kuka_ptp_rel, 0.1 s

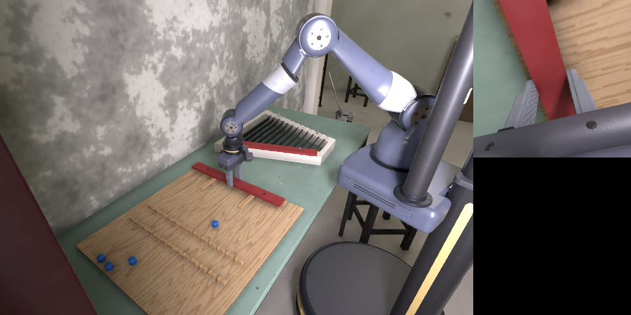R joints -50 61 72 0 47 33, 403 408 33, 0 1 -100, -29 96 0, 37. Torso joints 529. Base. Camera -247 852 615, 70 -49 -53, -59 -81 -3

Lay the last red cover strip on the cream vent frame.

PTP_REL {A1 -0.01, A2 -0.41, A3 -0.03, A4 0.00, A5 0.43, A6 0.02}
GRIP(0.0)
